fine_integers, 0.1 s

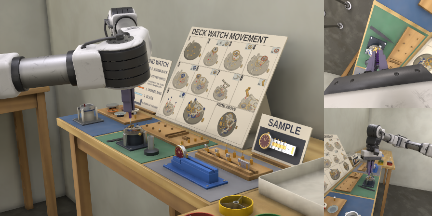R 650 211 940, 1 0 -100, 62 78 0, 8. Base. Camera 369 -1132 1281, 26 93 -25, 96 -28 -5
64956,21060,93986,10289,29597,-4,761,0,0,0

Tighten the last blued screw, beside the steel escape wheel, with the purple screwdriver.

64955,21061,93686,17156,26225,-46,36,3,0,0
